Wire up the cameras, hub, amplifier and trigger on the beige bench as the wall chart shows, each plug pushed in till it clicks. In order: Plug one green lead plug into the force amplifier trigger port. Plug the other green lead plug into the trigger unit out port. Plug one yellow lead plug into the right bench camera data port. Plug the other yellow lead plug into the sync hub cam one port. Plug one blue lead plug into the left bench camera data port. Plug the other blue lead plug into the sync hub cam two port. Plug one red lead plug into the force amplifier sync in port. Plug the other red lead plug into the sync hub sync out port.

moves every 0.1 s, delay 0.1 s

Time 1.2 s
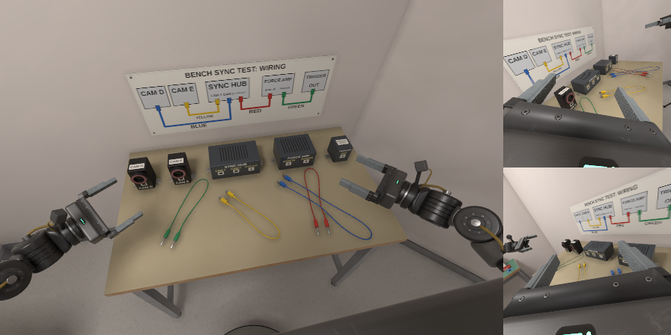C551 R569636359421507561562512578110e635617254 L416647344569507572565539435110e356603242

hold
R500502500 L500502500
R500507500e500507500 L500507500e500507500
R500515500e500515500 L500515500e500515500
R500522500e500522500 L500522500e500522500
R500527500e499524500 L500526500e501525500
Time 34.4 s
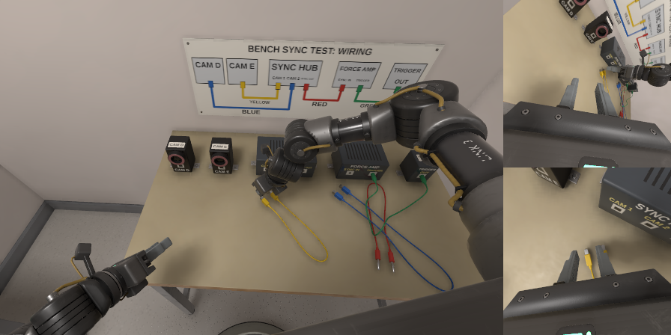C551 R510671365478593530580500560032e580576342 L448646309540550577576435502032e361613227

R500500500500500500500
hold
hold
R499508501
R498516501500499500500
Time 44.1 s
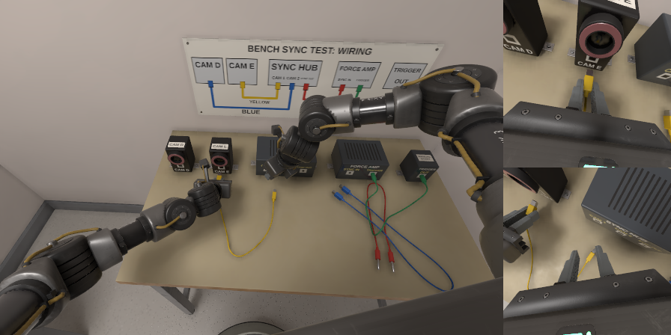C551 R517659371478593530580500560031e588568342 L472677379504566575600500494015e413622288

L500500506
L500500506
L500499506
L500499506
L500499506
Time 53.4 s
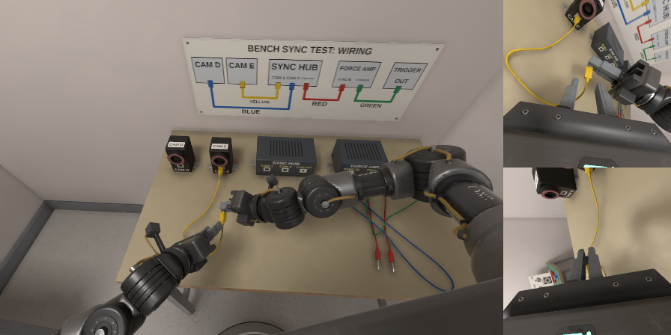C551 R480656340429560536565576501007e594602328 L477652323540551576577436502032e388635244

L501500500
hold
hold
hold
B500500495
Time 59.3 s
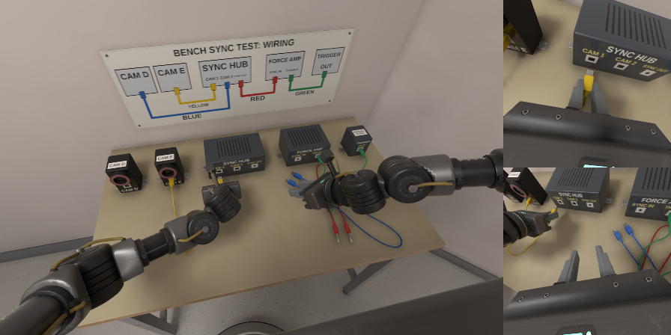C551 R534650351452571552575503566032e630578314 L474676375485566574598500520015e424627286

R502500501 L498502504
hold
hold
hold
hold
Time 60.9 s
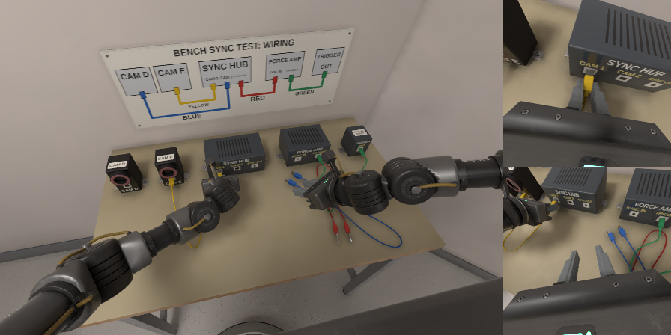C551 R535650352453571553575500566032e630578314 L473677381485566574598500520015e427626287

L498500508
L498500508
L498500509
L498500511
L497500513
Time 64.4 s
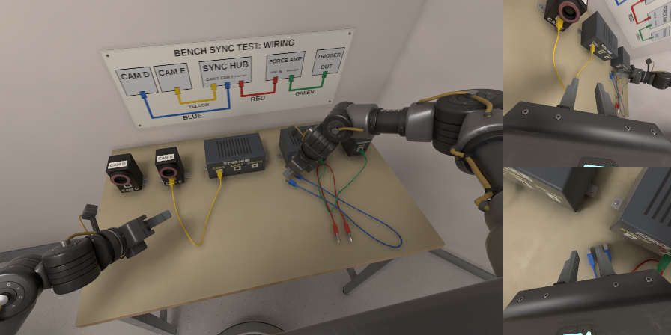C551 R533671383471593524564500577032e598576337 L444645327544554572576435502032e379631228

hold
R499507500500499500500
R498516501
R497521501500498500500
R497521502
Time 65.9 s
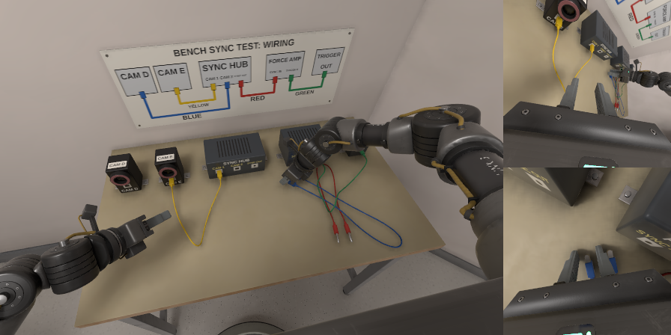C551 R531683384470593522560500580021e592584337 L444645327544554572576435502032e379631228

hold
R500500500
hold
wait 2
R498484499500501501500
R494469497500502502500
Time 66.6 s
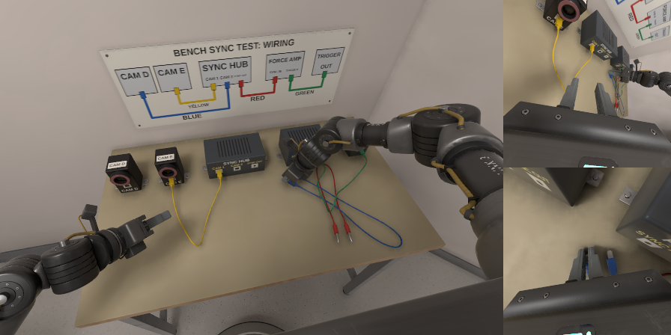C551 R531683384470593522560500580007e593583337 L444645327544554572576435502032e379631228

R483461493498506505500e509478503
R470466486495509509500
R459473482493512512500
R455481480493513513500
R454486480493513513500
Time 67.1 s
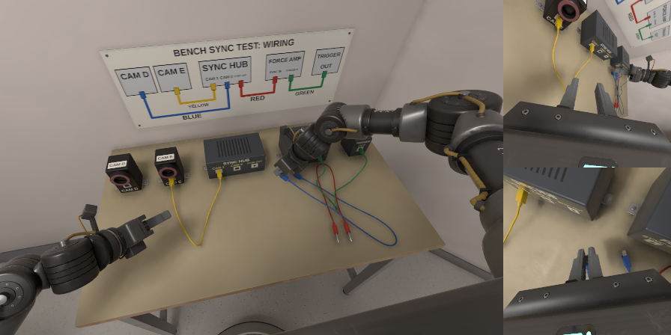C551 R518667378461590521570514570007e594578338 L444645327544554572576435502032e379631228

R455486481493513513500
R455487480493513513500
R455488480494513513500
R455491481494514513500
R455492481493514514500
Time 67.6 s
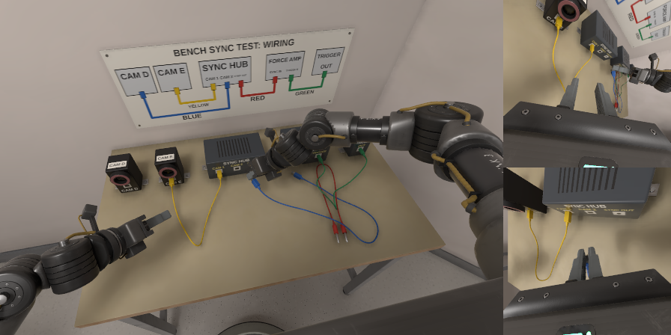C551 R495660369447582522578538549007e589585337 L444645327544554572576435502032e379631228

R455493481493514514500e483519497
R456494481494513513500
R456496481494513513500
R456497481493513513500 L501501501
R456498482493514513500 L505506508
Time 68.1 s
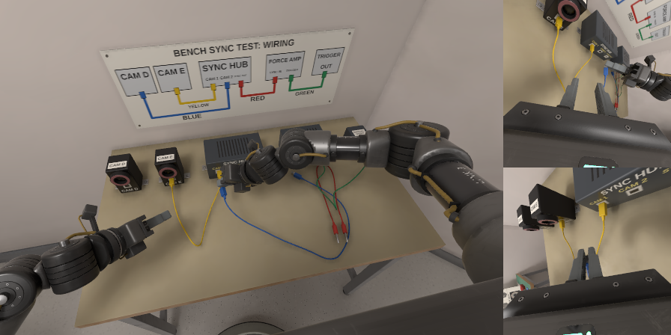C551 R472657359435571527576561524007e579597335 L444645327544554572576435502032e380631228

R457498482494514513500 L509511515
R461498483495512512500 L511513518
R468498487496510510500 L510512517
R481499492497506507500 L507509512
R493499496 L504504506
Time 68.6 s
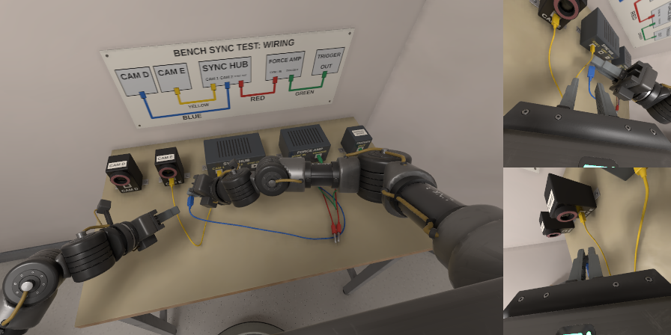C551 R453657351428560535565576502007e568609329 L449651334544554572576435502032e387636233

L501501501
hold
hold
hold
L505506508501500501500
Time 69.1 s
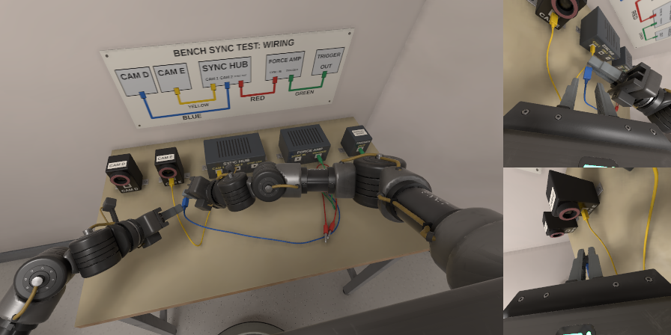C551 R452656351428559535564577502007e568609329 L449651335544554572576435502032e387636233

R500500500 L509512517
L512514521501501501500
L510512519
L507508512501501500500
L503504505
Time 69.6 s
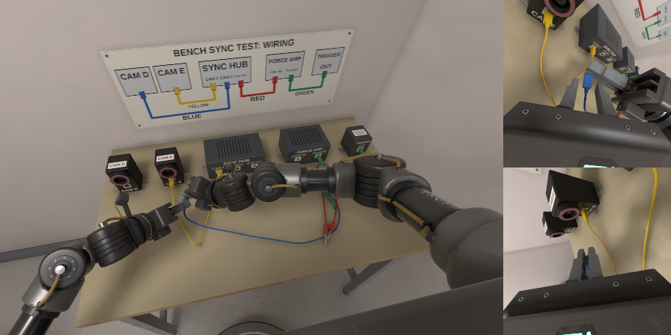C551 R452656351428559535564577502007e568609329 L453657343544554572577436500032e395639238

L501501501
hold
hold
L500500500500500500468
hold
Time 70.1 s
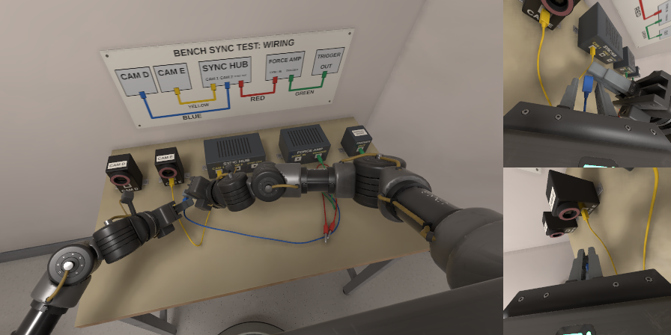C551 R452656351428559535564577502007e568609329 L454657343545553572577436499032e395639238

hold
hold
hold
hold
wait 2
R500500500500500500519
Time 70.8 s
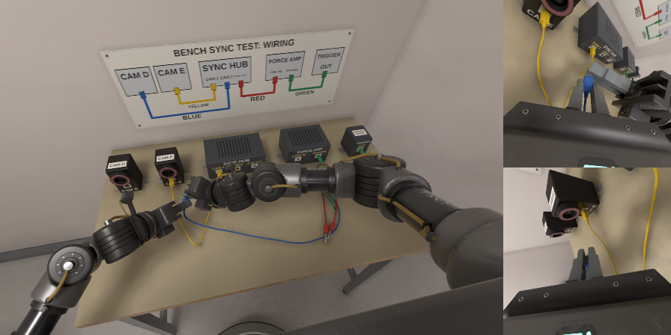C551 R452656351428559535564577502007e568609329 L454657343545553572577436499015e395639238

hold
hold
hold
hold
hold
R507495498
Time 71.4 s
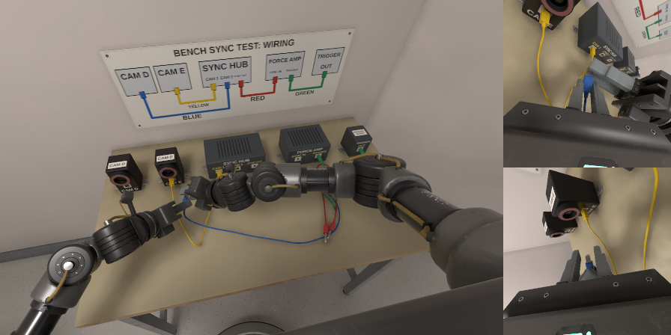C551 R452656351428559535564577502026e568609329 L454657343545553572577436499015e395639238

R519485495501500499500
R531479493503498497500e529484508
R538479492507494494500e533478509
R539485494510492491503e531477508 L493500501499499503500
R536491496512490489500 L480503503499498507500
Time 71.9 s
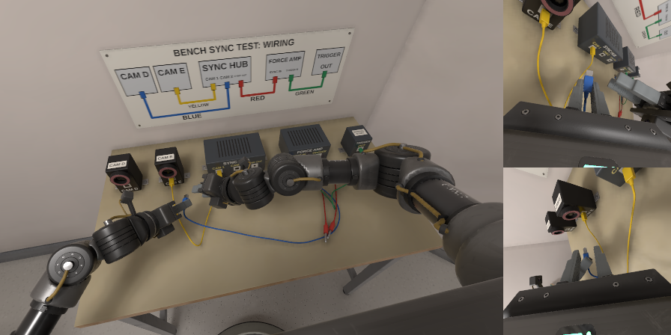C551 R467648348430562536569571512026e581601332 L453658344544554572578437500015e394639239

R530496498513490488505 L466506504499497512500
R529498499513490487500 L456508505498496515500
R529499499513490488500 L452509506498495517500
R529500499513489488500 L451511506497495518500
R530501499513489488500 L451513506498495518500e489493501
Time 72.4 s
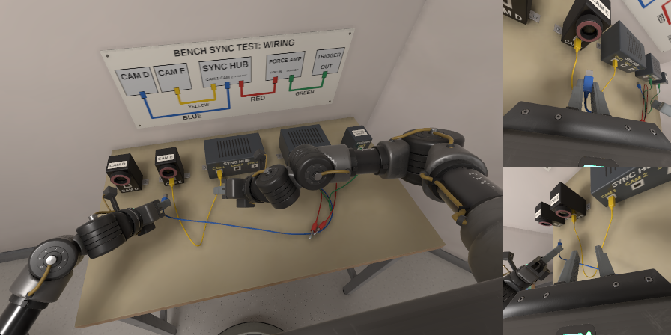C551 R481647347436567539577552537031e589595333 L435661346526564573590456506015e388635240

R529501499513490488500 L452513506498494518500
R529503498513490488500 L451517505498494518500
R529503498513490488500 L450518505498495518500
R530505499513490488500 L452519507498495517500
R529505500513490488500 L457519511498496515500
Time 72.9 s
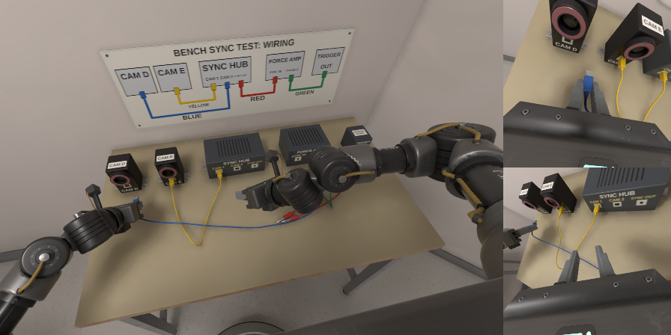C551 R498648346444570544576521562031e601590331 L408670350496571571598489517015e381631240

R527505500512490489500 L467517516499497512500
R524504500511492490500e517497492 L479513520500498507500
R517503499507494493500 L490509517
R509501499504497496500 L496505511
L499502504500500500500
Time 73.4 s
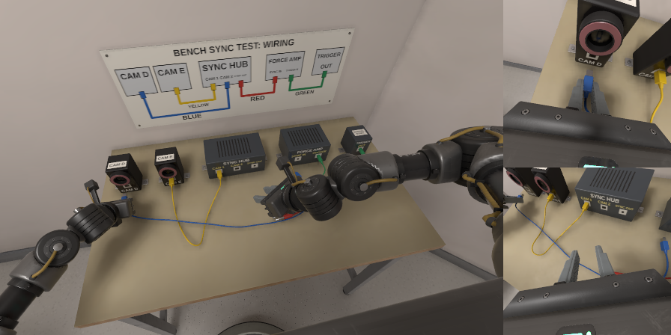C551 R508650346449571549569500573031e608588327 L397676357486570570598500520015e381629246

hold
hold
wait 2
L501500500
R500500500
hold
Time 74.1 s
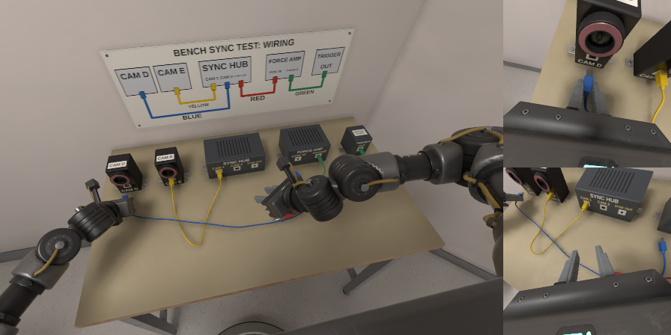C551 R508650346449571549569500573031e609588327 L397677358486570570598500520015e382630246

hold
L500499501
L499500504
R500500500 L499500506
L499500506
L499499506
L499499506
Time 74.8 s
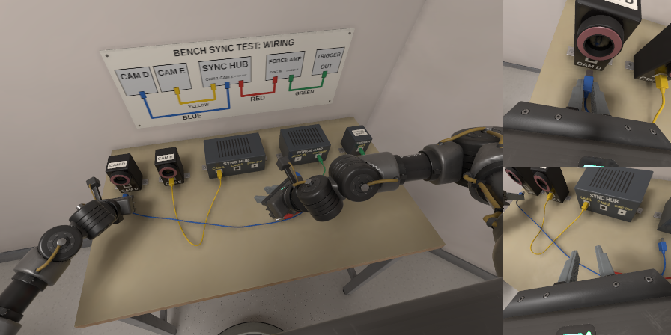C551 R508650346449571549569500573031e609588327 L397677360486570570598500520015e382629248

L499500506
L499500505
L499500506
L499500506
L499500506
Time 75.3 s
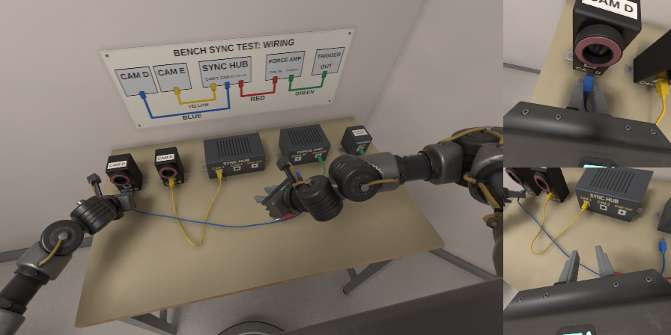C551 R508650346449571549569500573031e609588327 L396676363486570570598500520015e383629251

L499499506
L499499506
L498500505
L498500506e505502504
L498500507e505501505
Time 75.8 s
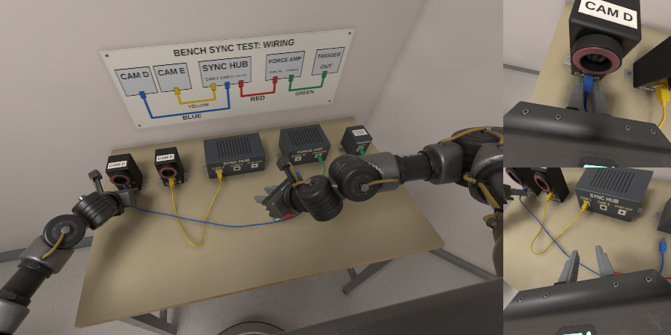C551 R508650346449571549569500573031e608588327 L396676366486570570598500520015e384629253

L499500508
L498500508
L498500509
L498500510
L498500512
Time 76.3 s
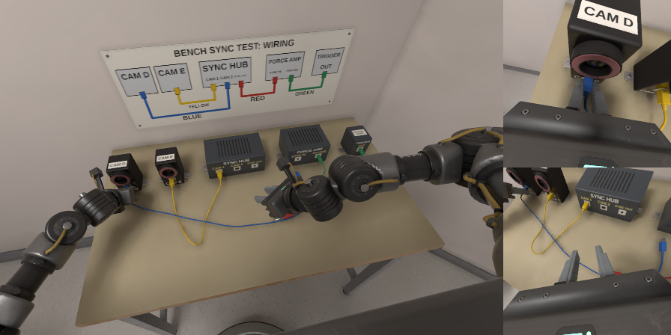C551 R508650346449570549569500573031e608589328 L395677368486571569598500520015e385629257

L498500510
hold
R500501502
hold
hold
